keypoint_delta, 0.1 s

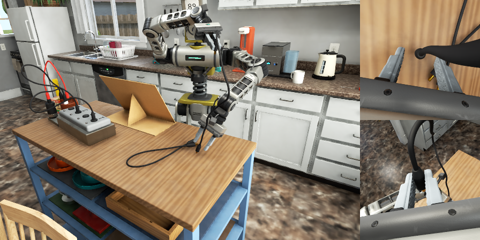R 137 120 967, 26 54 -80, -95 0 -30, 17. L 76 518 888, -50 86 -8, -71 -35 61, 50. Base. Camera 1471, -1 41 91, 100 3 0

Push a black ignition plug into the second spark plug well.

R500500500484499495516499505 L493514498499500499499500499 B500500500
